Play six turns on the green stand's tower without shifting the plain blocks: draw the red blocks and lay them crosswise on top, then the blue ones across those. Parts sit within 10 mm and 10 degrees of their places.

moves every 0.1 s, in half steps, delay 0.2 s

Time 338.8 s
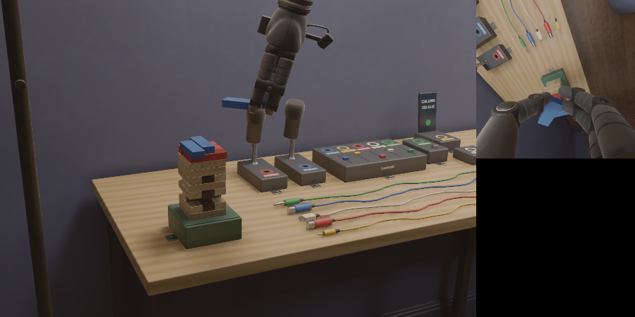C518 R514564520475596512480507402013t500481676i515514676m485521679e639438509

R480498468500538500500
R476498475500536500500
R475500483500536502500
R472500489500538502500
R468498498500536500500
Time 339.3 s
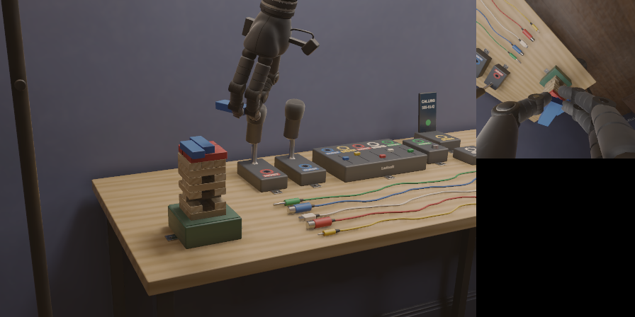C518 R507565514480596521446507416013t500481676i515514676m485521679e625437507

R466498506502534500500e433498487
R475498505502528500500t500506498m500489496
R483496503500520500500t500505499i500501501m500490497
R493496503500510502500t500502499i500503501m500492497
Rt500502499
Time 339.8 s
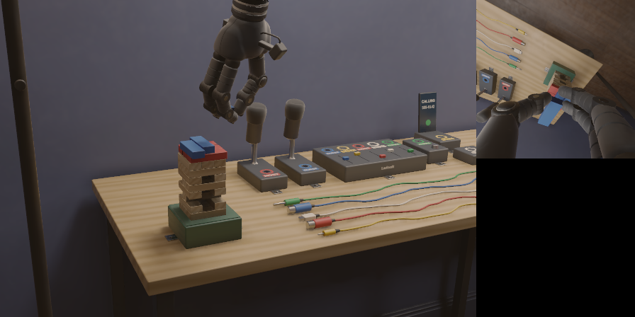C518 R499565515487596526427508432014t500481676i515514676m485521679e611436504

hold
Rt500504499m500493498
hold
hold
hold
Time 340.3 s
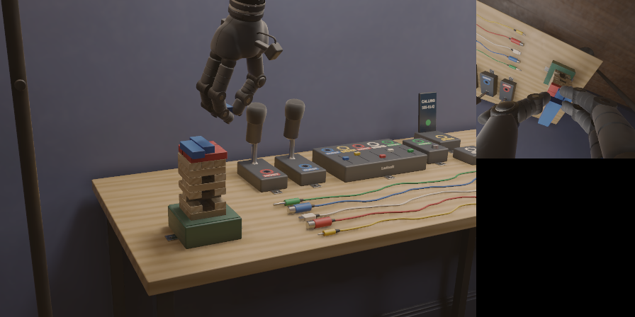C518 R499565516486596526426507433016t500480677i515516677m485520678e611436504

hold
hold
hold
R504496499
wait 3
R502502498500502500500
R502510500
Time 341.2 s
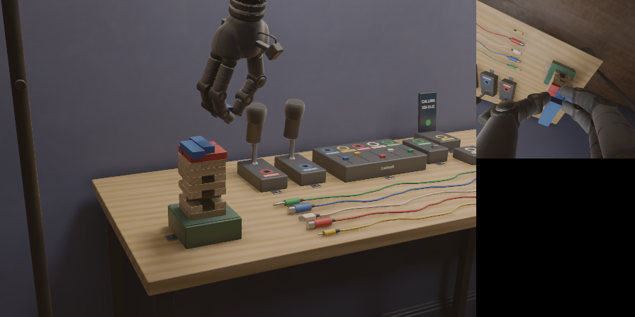C518 R499565516486596526426507433016t500480677i515516677m485520678e611436504

R502524502502502498500
R501536504
R501544506500502500500
R501542506500504500500
R501536504
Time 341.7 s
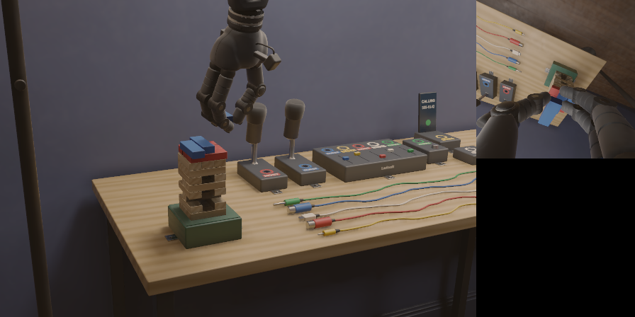C518 R499572517487596527425508434016t500480677i515516677m485520678e607440507

R502530500e482520509
R504524499
R502522498
R502518498
R502510500t500503499m500495499
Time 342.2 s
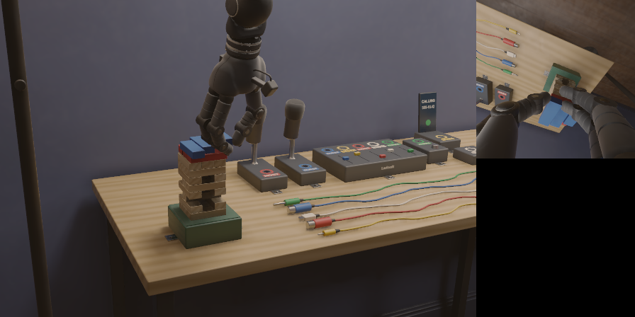C518 R499582518488596527424509435016t500480677i515516677m485520678e603444509

R502502498t500501500m500498500
Rt500499500i500501500m500501500
Rt500498500i500503500m500502500
Rt500497500i500503500m500503499
Ri500503500
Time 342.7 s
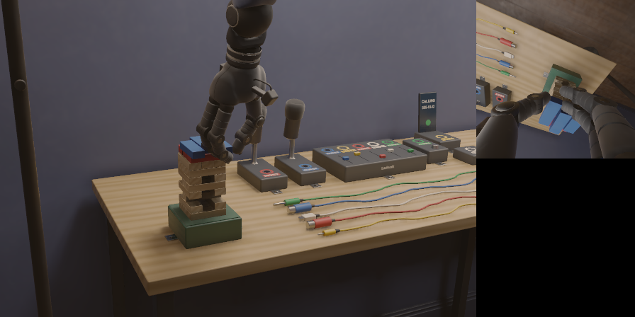C518 R499585518488596527424509435019t500478677i515517677m485522679e602445510

Rm500501500
Ri500502501m500499500
Ri500502501m500499500
R503494493i500502501
R507492483t500496500i500505501m500503500
R506490471500502500500i500505500m500504500
